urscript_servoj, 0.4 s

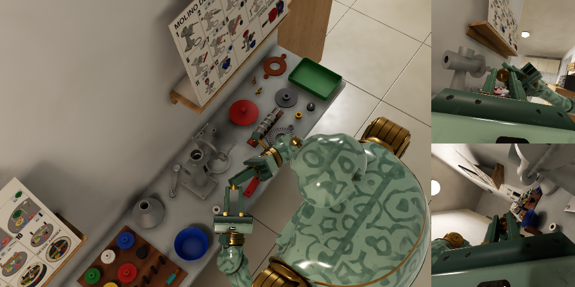R joints 10 26 -31 124 -88 38 -28, 385 9 952, 28 95 16, 61 -5 -79, 17. L joints -9 15 -23 120 -54 39 -131, 373 30 942, 51 -74 44, -83 -56 2, 27. Torso joints 268. Base. Camera -12 465 2315, 34 -34 -88, -79 -61 -7
servoj([0.1685, 0.4528, -0.5346, 2.1577, -1.5304, 0.6687, -0.4917]) # right
rq_move(217) # right
servoj([-0.1605, 0.2689, -0.3970, 2.0927, -0.9461, 0.6863, -2.2869]) # left
rq_move(193) # left
set_torso([0.268])
set_base([0.000, 0.000, 0.0000])

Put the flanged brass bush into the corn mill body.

servoj([0.1609, 0.4581, -0.5268, 2.1597, -1.5196, 0.6737, -0.5033]) # right
rq_move(179) # right
rq_move(255) # left
